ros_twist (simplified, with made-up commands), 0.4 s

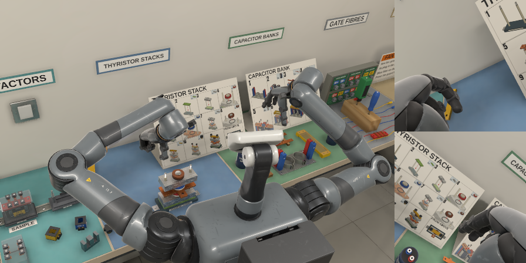R 460 -352 320, 0 0 -100, 100 0 0, 96, tips 17 -13 122, 29 106 123, 6 107 125, -18 107 121. L 509 93 210, 0 0 -100, -91 -42 0, 32, tips 17 -12 114, 27 -77 110, 6 -44 75, -13 -41 67. Base. Camera -465 414 1126, 70 -35 -62, -39 -92 7

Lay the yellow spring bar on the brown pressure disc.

right_twist: {linear: {x: 0.000, y: 0.000, z: 0.000}, angular: {x: 0.00, y: 0.00, z: 0.00}}
right_gripper: {position: 0.096}
right_thumb: {thumb_x: 0.000, thumb_y: 0.000, thumb_z: 0.000}
right_index: {index_x: 0.000, index_y: 0.000, index_z: 0.000}
right_middle: {middle_x: 0.000, middle_y: 0.000, middle_z: 0.000}
right_ring: {ring_x: 0.000, ring_y: 0.000, ring_z: 0.000}
left_twist: {linear: {x: 0.139, y: 0.150, z: 0.010}, angular: {x: -0.01, y: 0.00, z: 0.70}}
left_gripper: {position: 0.023}
left_thumb: {thumb_x: 0.000, thumb_y: -0.011, thumb_z: -0.002}
left_index: {index_x: 0.001, index_y: 0.004, index_z: -0.001}
left_middle: {middle_x: 0.000, middle_y: 0.000, middle_z: 0.000}
left_ring: {ring_x: 0.000, ring_y: 0.000, ring_z: 0.000}
cmd_vel: {linear: {x: 0.000, y: 0.000}, angular: {z: 0.000}}
